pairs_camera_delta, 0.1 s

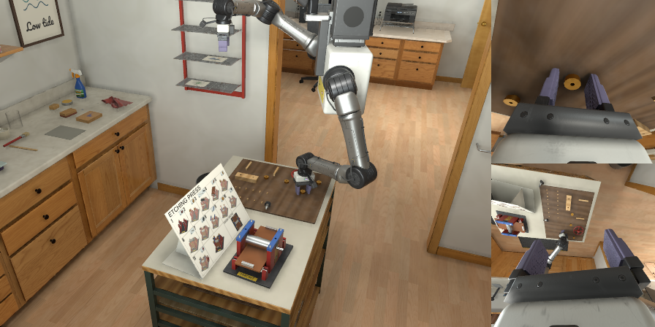R -100 -547 1921, -1 86 50, 5 -50 86, 94. L 288 138 2091, -2 86 51, -99 7 -15, 45. Base. Camera 1195, 1 -86 -50

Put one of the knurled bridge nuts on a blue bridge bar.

R: position x=+0 y=+0 z=+0 | L: position x=+0 y=+0 z=+0 rotation rx=+0.0 ry=+0.1 rz=+0.1 grip=-38 | base forward=+0 left=+0 turn_left=+0.0
